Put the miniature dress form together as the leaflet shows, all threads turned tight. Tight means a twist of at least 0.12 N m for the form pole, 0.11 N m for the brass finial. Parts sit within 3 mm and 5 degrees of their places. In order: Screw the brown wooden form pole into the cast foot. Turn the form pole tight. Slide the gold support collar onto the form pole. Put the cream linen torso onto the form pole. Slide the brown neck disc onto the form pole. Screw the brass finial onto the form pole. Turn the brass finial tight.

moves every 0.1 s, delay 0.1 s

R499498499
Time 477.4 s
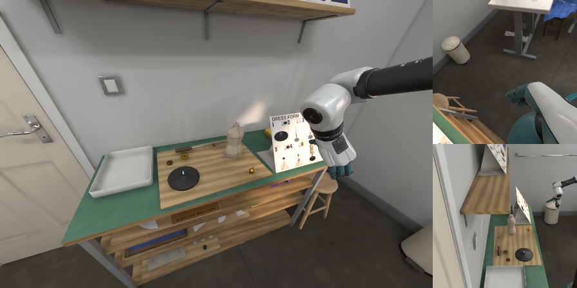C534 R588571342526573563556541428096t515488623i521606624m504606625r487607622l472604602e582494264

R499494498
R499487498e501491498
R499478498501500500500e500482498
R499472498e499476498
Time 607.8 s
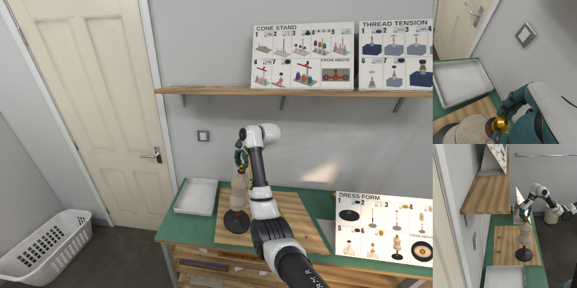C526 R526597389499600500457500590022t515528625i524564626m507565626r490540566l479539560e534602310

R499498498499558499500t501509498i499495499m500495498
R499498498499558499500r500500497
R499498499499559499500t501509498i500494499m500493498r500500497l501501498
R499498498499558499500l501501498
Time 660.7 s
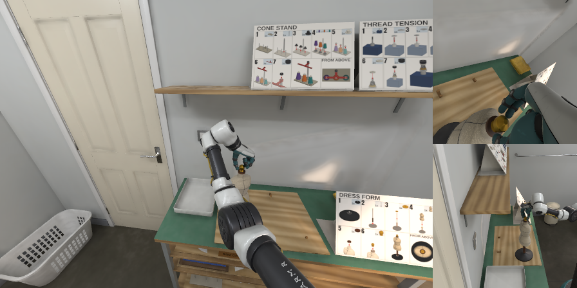C526 R527598389499600501594500535032t514523624i524570625m506570625r490540563l478540556e512589310

Rl501500501
Rt500499500m500501501l501499502
R499494499l501499501
R499489499t500497500i500503501m500503501
R499482498m500502500
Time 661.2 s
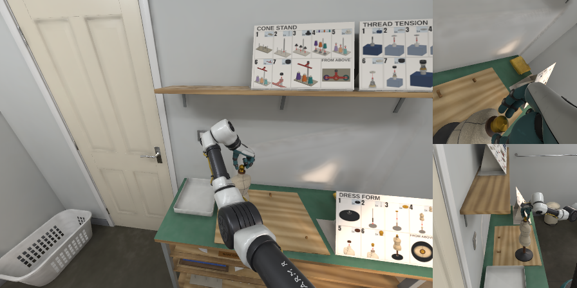C526 R527597389499600501594500535033t515523625i524570625m506571626r490540566l479539559e512589311

R499477498t500497500i500504501m500503500
R499475497504500500500i500502500
R499477497509500500500
R499484496514500501500
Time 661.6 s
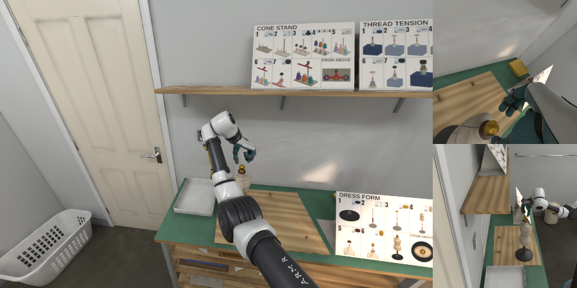C526 R527589389499600504594499535039t515520625i524574626m506574626r490540566l479539559e511584312

R499489496515500501500
R499493496513500501500
R499495497510500501500
hold
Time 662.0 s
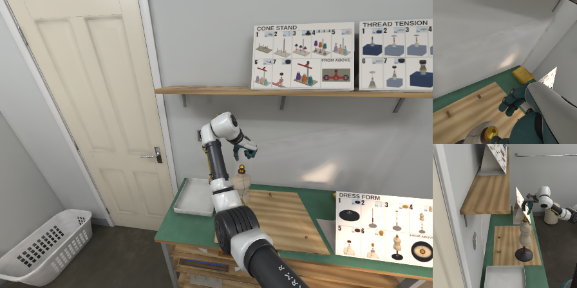C526 R527585389498598522594494535040t515520625i524574626m506574626r490540566l479539559e510591309

hold
R499498499
hold
hold
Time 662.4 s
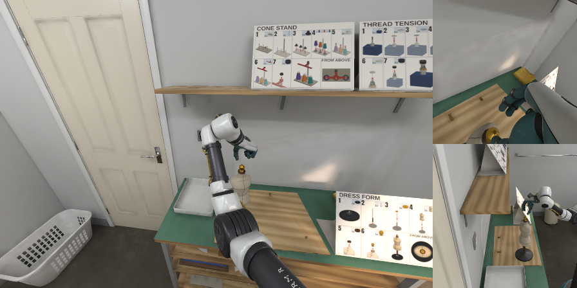C526 R527585389497597526594494534040t515520625i524574626m506574626r490540566l479539559e509592308

hold
hold
hold
hold
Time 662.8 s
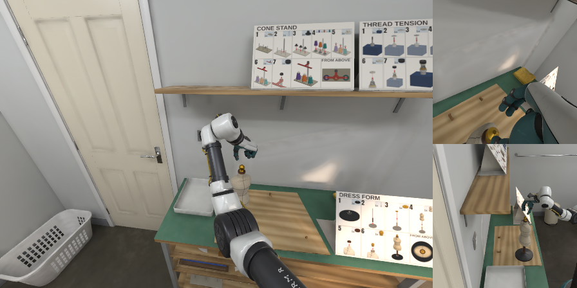C526 R527585389497597526594494534040t515520625i524574626m506574626r490540566l479539559e509592308

hold
hold
hold
hold
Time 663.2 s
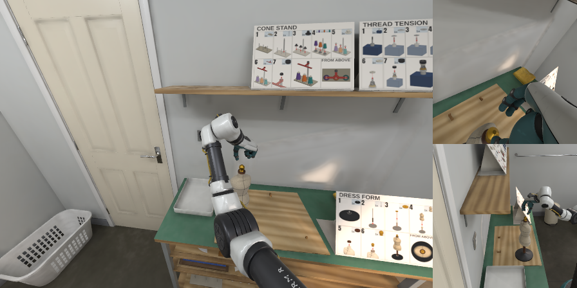C526 R527585389497597526594494534040t515520625i524574626m506574626r490540566l479539559e509592308

done
